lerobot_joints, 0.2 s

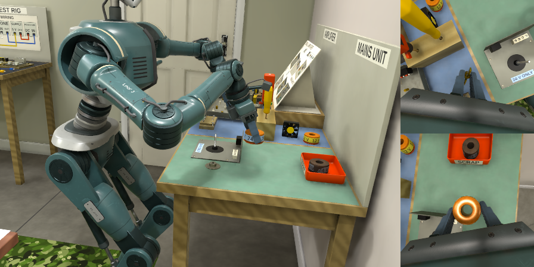R joints 66 35 -64 111 -124 91 48, 499 -99 907, 41 13 -90, 32 -95 0, 57. L joints 80 54 -78 133 -113 88 39, 406 168 922, 39 -6 -92, -58 -79 -19, 14. Torso joints 335. Base. Camera 496 -1103 1267, -15 93 -34, 98 17 5
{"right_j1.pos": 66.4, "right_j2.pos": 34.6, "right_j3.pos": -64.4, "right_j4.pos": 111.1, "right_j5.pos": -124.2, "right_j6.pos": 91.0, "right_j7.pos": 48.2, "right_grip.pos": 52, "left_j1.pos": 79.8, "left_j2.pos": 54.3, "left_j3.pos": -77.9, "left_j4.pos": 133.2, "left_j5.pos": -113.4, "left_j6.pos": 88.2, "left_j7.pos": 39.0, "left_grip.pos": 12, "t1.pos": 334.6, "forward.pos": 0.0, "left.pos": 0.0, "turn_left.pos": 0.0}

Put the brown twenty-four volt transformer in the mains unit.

{"right_j1.pos": 65.6, "right_j2.pos": 32.5, "right_j3.pos": -65.4, "right_j4.pos": 117.5, "right_j5.pos": -123.8, "right_j6.pos": 92.9, "right_j7.pos": 50.7, "right_grip.pos": 47, "left_j1.pos": 79.8, "left_j2.pos": 54.3, "left_j3.pos": -77.9, "left_j4.pos": 133.3, "left_j5.pos": -113.4, "left_j6.pos": 88.2, "left_j7.pos": 39.1, "left_grip.pos": 8, "t1.pos": 334.7, "forward.pos": -0.1, "left.pos": 0.0, "turn_left.pos": 0.0}
